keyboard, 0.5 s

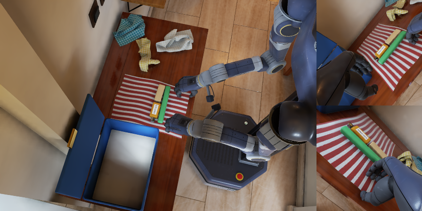R 155 1218 544, 0 100 0, -100 0 7, 38, tips 15 20 124, 21 73 125, 4 72 125, -12 74 122, -28 76 109. L 108 1099 345, -1 100 1, 84 1 -54, 36, tips 15 -22 124, 21 -72 126, 4 -72 125, -13 -73 122, -27 -75 109. Base. Camera 1233, 2 93 37, 100 -2 0

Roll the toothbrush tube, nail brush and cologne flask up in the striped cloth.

R> r3 s1 middle -1 2 0 L> x1
